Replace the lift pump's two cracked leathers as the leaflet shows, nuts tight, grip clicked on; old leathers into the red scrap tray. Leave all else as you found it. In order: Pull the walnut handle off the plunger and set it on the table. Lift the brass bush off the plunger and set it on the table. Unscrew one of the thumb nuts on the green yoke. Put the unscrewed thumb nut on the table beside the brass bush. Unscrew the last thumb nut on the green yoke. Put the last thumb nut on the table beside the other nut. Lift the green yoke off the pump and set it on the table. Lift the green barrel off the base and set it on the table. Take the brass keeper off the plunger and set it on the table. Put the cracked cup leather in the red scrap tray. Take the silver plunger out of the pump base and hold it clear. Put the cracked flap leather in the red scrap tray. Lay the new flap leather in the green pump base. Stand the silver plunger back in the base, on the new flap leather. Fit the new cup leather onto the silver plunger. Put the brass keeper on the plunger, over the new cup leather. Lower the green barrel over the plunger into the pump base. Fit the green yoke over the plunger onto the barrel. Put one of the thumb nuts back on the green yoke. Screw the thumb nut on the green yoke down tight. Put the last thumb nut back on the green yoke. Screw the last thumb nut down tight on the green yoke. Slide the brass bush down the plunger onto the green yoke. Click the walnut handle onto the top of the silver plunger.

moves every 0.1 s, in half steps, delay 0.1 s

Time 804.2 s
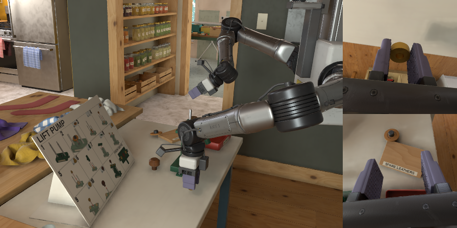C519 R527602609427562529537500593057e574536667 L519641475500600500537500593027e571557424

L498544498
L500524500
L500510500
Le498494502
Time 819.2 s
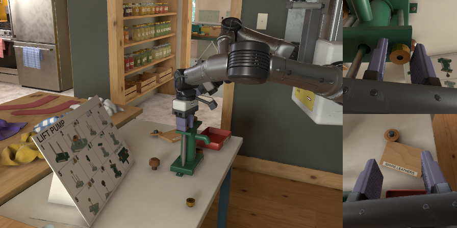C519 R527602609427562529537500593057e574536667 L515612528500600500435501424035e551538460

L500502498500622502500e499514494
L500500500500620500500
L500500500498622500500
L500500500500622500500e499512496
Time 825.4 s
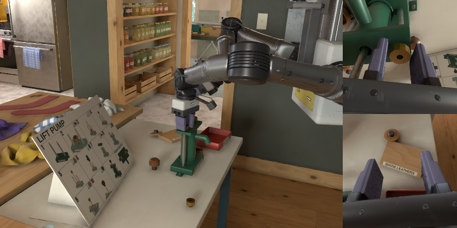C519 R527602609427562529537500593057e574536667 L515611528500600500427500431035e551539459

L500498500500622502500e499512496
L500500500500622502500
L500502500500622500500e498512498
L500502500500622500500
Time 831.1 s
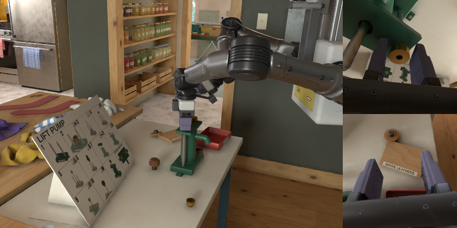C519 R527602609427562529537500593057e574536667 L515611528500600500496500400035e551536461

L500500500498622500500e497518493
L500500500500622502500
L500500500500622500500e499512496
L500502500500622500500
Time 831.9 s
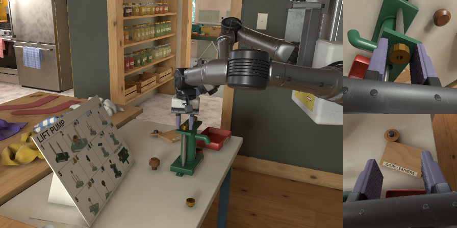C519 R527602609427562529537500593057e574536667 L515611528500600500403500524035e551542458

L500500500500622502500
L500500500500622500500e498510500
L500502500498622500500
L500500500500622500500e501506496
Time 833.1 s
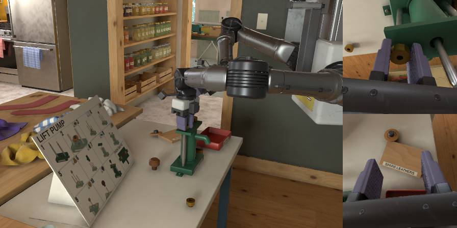C519 R527602609427562529537500593057e574536667 L515611528500600500567500574026e550548456

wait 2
L498500500500450500500
L498500500500400500500e499494504
L500498500500378500500
L500498500500376500500e502486502
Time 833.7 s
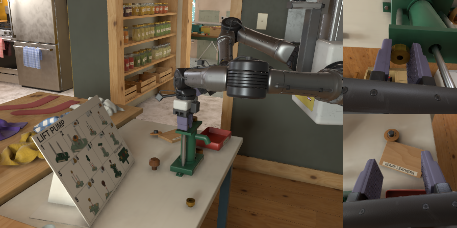C519 R527602609427562529537500593057e574536667 L515611528500600500538500592025e550548456

L500498500500376500500
L500500500500376500500e502486502
L500500500500376500500
L500500500500376500500e502486502
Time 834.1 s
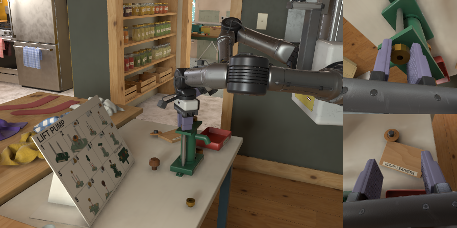C519 R527602609427562529537500593057e574536667 L515611528500600500451500587025e550545457

L500500500500376500500
L500500500500376500500e501484504
L500500500500376500500
L500500500500376500500e501484506
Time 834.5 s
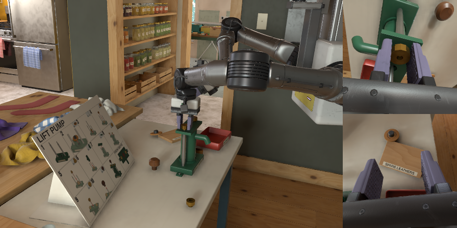C519 R527602609427562529537500593057e574536667 L515611528500600500401500517025e551543458

L500500500500376500500
L500500500500376500500e503480507
L500500500500376500500
L500500500500376500500e503482507
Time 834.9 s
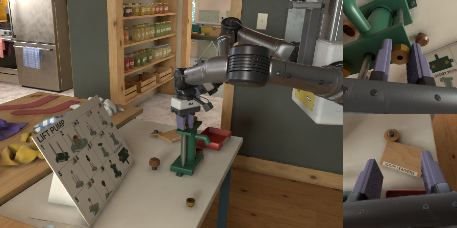C519 R527602609427562529537500593057e574536667 L515611528500600500425500433025e551539459

L500500500500376500500
L500500500500376500500e502480509
L500500500500376500500
L500500500500376500500e502478513
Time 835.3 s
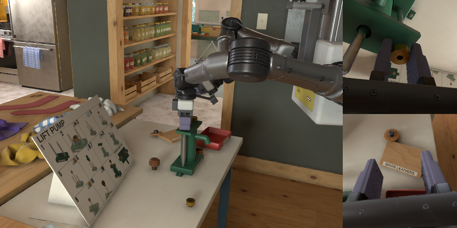C519 R527602609427562529537500593057e574536667 L515611528500600500505500400025e551536461

L500500500500376500500
L500500500500376500500e504474513
L500500500500376500500
L500498500500384500500e505474515
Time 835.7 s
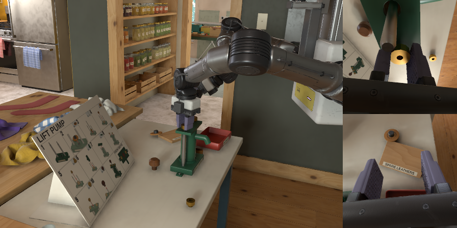C519 R527602609427562529537500593057e574536667 L515611528500600500581500442025e552531463

L500496500500426500500
L500492500500472502500
hold
L500496500500500500500
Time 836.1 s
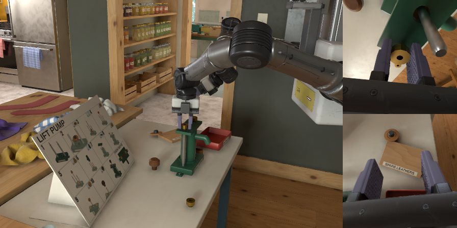C519 R527602609427562529537500593057e574536667 L515610528500600500600500493025e553527465

hold
hold
L500482500
L498466498
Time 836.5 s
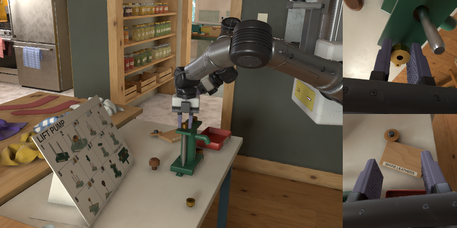C519 R527602609427562529537500593057e574536667 L515610528500600500600500494025e553527465

L495466485500506500500
L492482468500518500500
L489502453500544500500
L485518440500568500500e507526454
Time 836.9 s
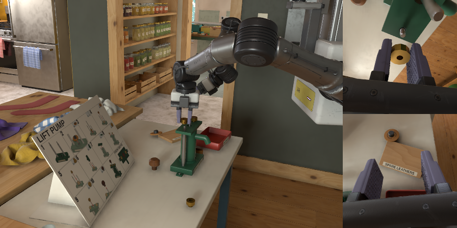C519 R527602609427562529537500593057e574536667 L514604524500600500599500484025e555525462

L484530436500584500500e507534452
L484534436500592500500e507540452
L485538438500596500500e509540455
L485540438500596500500e507540461
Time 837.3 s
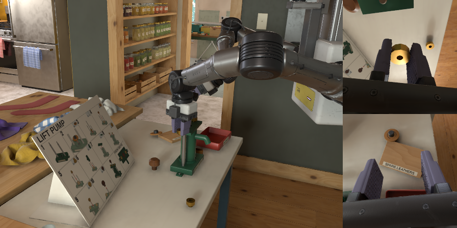C519 R527602609427562529537500593057e574536667 L511611511500600500571500430025e556532451

L485544440498596500500e509540463
L485544440498596500500e508540467
L486548442500596500500e510538467
L488550445500596500500e510538471
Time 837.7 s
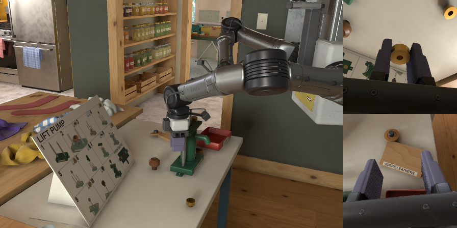C519 R527602609427562529537500593057e574536667 L508620498501600500510500400025e558541444

L489554449500596500500e509540475
L489556453500596500500e508540479
L490560457500598502500e505540485
L493564464500596502500e502542490
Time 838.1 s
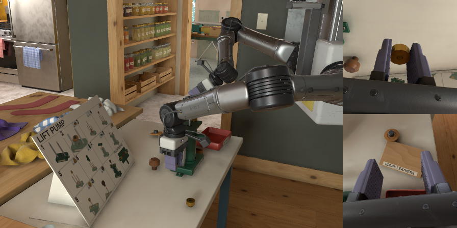C519 R527602609427562529537500593057e574536667 L505631488501600500444500417025e560549438

L495568473500590500500e498540498
L497570481500580500500e495540503
L498568489500554500500e490538508
L499564496500526500500
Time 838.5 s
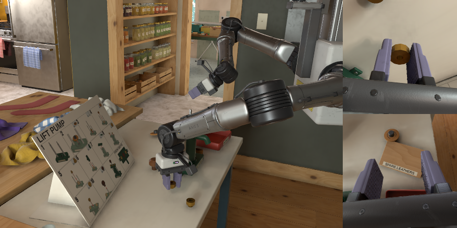C519 R527602609427562529537500593057e574536667 L504646482500600500406500465025e559558437

L500546500
L500526500
L498508500500500502500
L500502498
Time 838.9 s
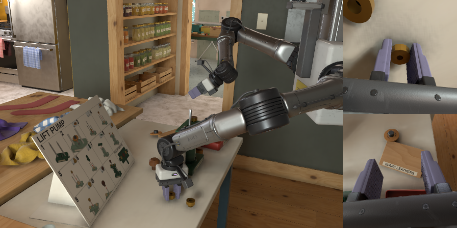C519 R527602609427562529537500593057e574536667 L504654482500600500404500470025e558564439

hold
L500500500
L500500500500500500514
hold
L500500500
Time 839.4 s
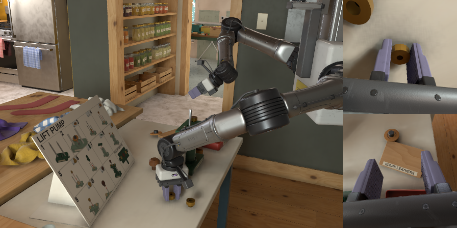C519 R527602609427562529537500593057e574536667 L504654482500600500404500471025e558564439

hold
hold
hold
hold
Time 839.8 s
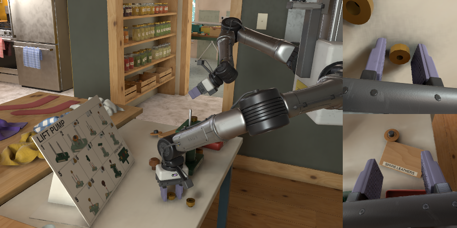C519 R527602609427562529537500593057e574536667 L504654482500600500404500471039e558564439

hold
L500476500
L502450502500502500500
L509426508500514500500
L521416520500530500500e511448486
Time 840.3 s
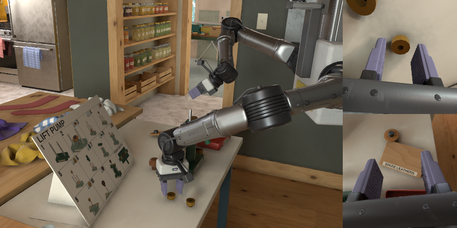C519 R527602609427562529537500593057e574536667 L505648482500600500404500472039e559561438

L536416537500556500500
L549424552500580498500
L559438562500592498500
L562446569500594500500e498466510
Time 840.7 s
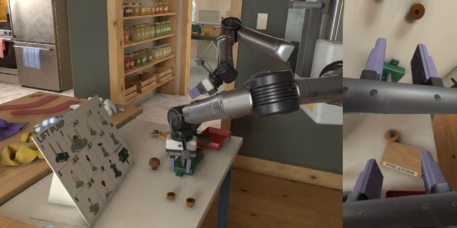C519 R527602609427562529537500593057e574536667 L513631491500600500401500517039e562552435

L563452575500592500500e492466519
L562456579500592500500e487470528
L560460581500594498500e481478535
L557462584500594498500e478476541
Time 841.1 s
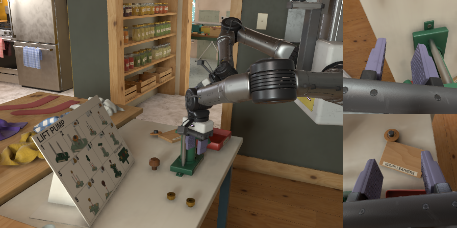C519 R527602609427562529537500593057e574536667 L526621506499600500434500575039e561545438

L551464587500594500500e474478550
L546464590500594500500e470482561
L537466595500592500500e469484567
L526466597500592498500e469484576
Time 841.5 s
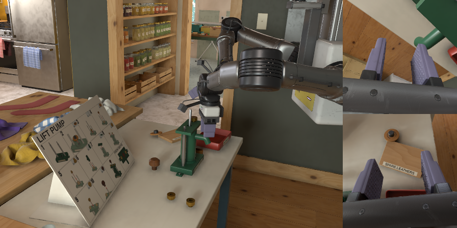C519 R527602609427562529537500593057e574536667 L537613525500600500497500600039e556540448

L508466597500592498500e470490582
L486466595500592500500e472496582
L458472582500584500500e476506575
L439482564500570500500e482510564
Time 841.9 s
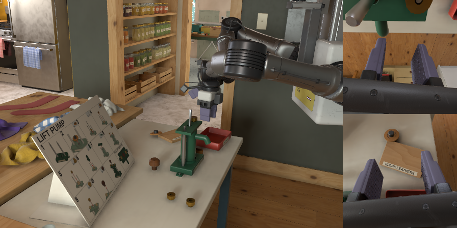C519 R527602609427562529537500593057e574536667 L537606545500600500559500581039e549538465

L439494541500546500500
L453508522500522500500
L474524507
L490534500
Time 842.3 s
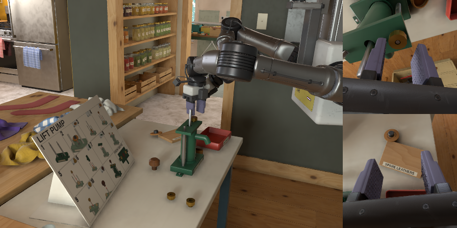C519 R527602609427562529537500593057e574536667 L526606553501600499579500561039e546541475

L498534498
L500526500
L500514500
hold
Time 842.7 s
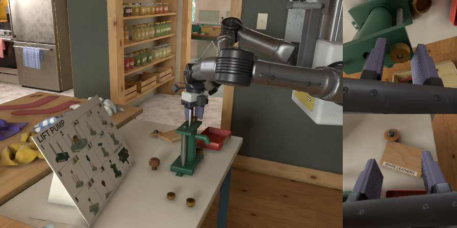C519 R527602609427562529537500593057e574536667 L525612552500600500579500561039e545545476

hold
L500500500500500500461
hold
L500500500
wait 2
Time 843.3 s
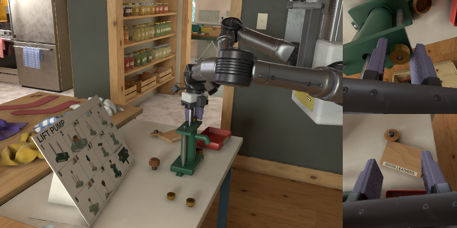C519 R527602609427562529537500593057e574536667 L525612552500600500579500561031e545545476

hold
hold
hold
L500500498500452500500e502488500
L500500498502402500500
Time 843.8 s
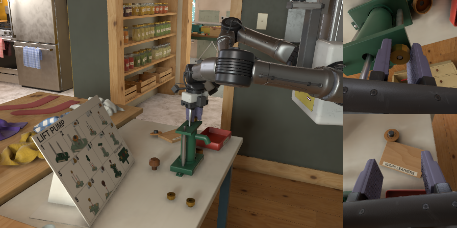C519 R527602609427562529537500593057e574536667 L525612552500600500579500561026e545545476

L500500500500378500500e503480505
L500500500500376500500
L500500500500376500500
L500500500500376500500e503482507
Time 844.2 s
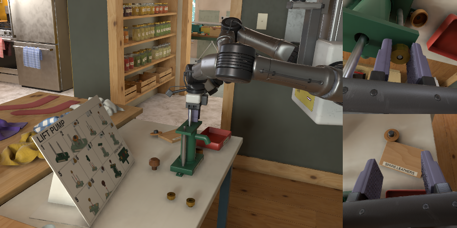C519 R527602609427562529537500593057e574536667 L525612552500600500513500599025e546542477

L500500500500376500500
L500500500500376500500e504476509
L500500500500376500500
L500500500500376500500e504478509
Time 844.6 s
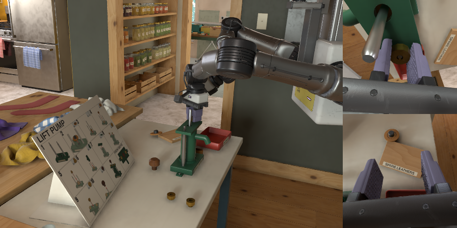C519 R527602609427562529537500593057e574536667 L525612552500600500431500572025e546538479

L500500500500376500500
L500500500500376500500e506474511
L500500498500376500500
L500500498500376500500e508472514
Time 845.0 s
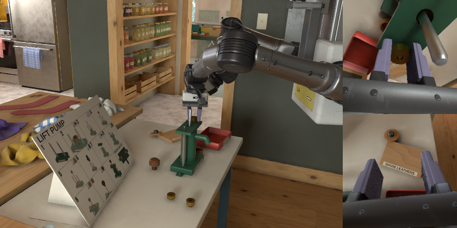C519 R527602609427562529537500593057e574536667 L525612552500600500400500491025e547534481

L500500498500376500500
L500500500500376500500e509470518
L500500500500376500500
L500500500500376500500e512466523
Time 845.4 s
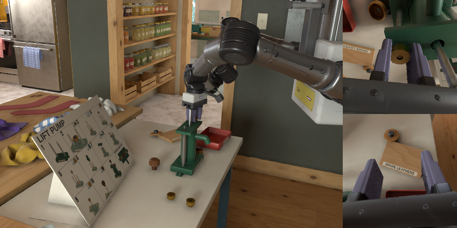C519 R527602609427562529537500593057e574536667 L525612552500600500445500416025e549528484

L500500498500376500500
L500500498500376500500e515466527
L500500500500376500500
L502500500500376500500e518464534
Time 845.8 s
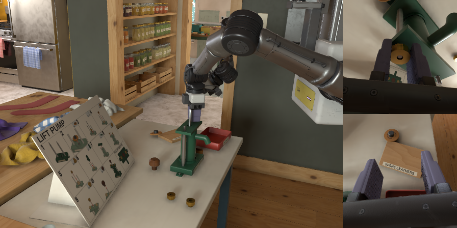C519 R527602609427562529537500593057e574536667 L525612552500600500531500405025e551521489

L502500500500376500500
L502500500500384500510e519466538
L500500500500426500500
hold
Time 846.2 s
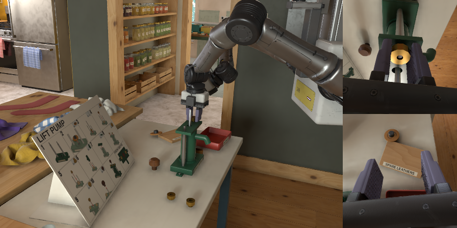C519 R527602609427562529537500593057e574536667 L525612552500600500593500464025e555514496

hold
L500498500500508500500
L502500500500550500500e476540453
L502500500500594500500e462576423
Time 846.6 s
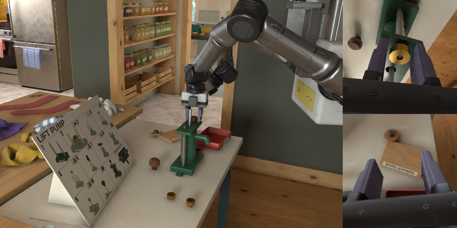C519 R527602609427562529537500593057e574536667 L525612552500600500596500474035e556514497

L496500497500616502500
L496500497500622502500
L500500502500622500500
L502502500500622500500e489530482
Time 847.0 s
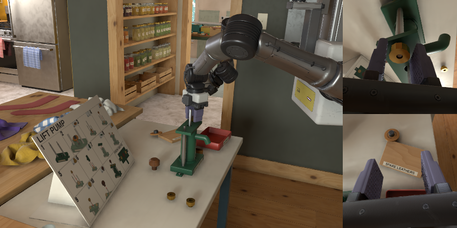C519 R527602609427562529537500593057e574536667 L525612552500600500552500414035e550526485

L500500500500622500500
L500500500500622500500e494522487
L500502500500622500500
L500500500500622500500
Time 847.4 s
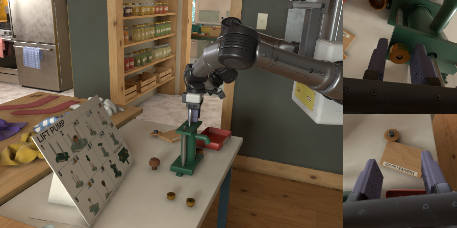C519 R527602609427562529537500593057e574536667 L525612552500600500467500406035e548532481

L500500500500620500500e496518491
L500500500500620502500
L500500500500622502500
L500502500498622500500e496522491
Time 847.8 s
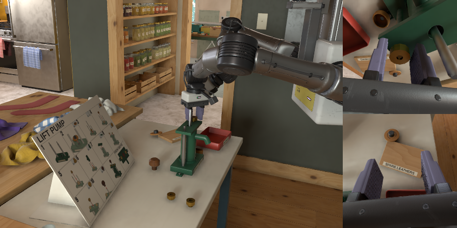C519 R527602609427562529537500593057e574536667 L525612552500600500406500465035e547537479

L500500500500622500500
L500500500500622500500e497516495
L500500500500622500500
L500500500500622500500e498512498
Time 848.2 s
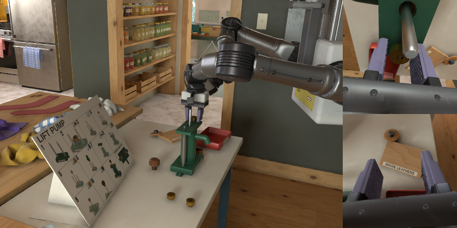C519 R527602609427562529537500593057e574536667 L525612552500600500414500550035e546541477

L500502500500622500500
L500500500500622502500
L500500500500622502500e499512496
L500500500500622500500
